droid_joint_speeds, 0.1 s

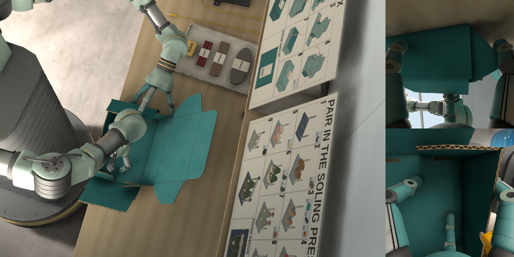R joints 89 0 -117 73 -100 99 62, 443 -8 28, -30 -22 -93, -88 44 18, 99, tips 0 -59 146, 50 30 146, -46 28 146. L joints 74 48 -101 76 -45 68 -4, 512 162 69, -9 -87 -49, 92 13 -38, 142, tips 0 84 146, 71 -41 146, -73 -41 146. Torso joints 338. Base. Camera 804 -391 1593, -8 34 -94, 94 33 4

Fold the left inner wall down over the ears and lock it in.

[0.00, 0.00, 0.00, 0.00, 0.00, 0.00, 0.00, 0.30, 0.000, 0.000, 0.000, 0.000, 0.000, 0.000, 0.000, 0.000, 0.000, 0.00, 0.18, 0.01, 0.38, -0.05, -0.24, 0.07, 0.00, 0.000, 0.000, 0.000, 0.000, 0.000, 0.000, 0.010, 0.006, 0.004, 0.000, 0.000, 0.000, 0.00]
